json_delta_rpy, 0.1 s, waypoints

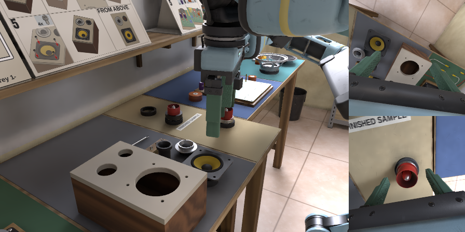R 501 -151 844, 0 0 -100, -20 -98 0, 80. L 447 300 1034, 0 0 -100, 0 100 0, 110. Base. Camera 372 756 1250, 30 -85 -43, -95 -32 -2

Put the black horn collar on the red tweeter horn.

{"right": {"position": {"x": 43.9, "y": -4.1, "z": 21.8}, "rotation": {"roll": -2.5, "pitch": -5.3, "yaw": 39.0}}, "left": {"position": {"x": -0.2, "y": 0.1, "z": 0.1}}, "base": {"forward": 0.5, "left": 0.3, "turn_left": 0.0}}
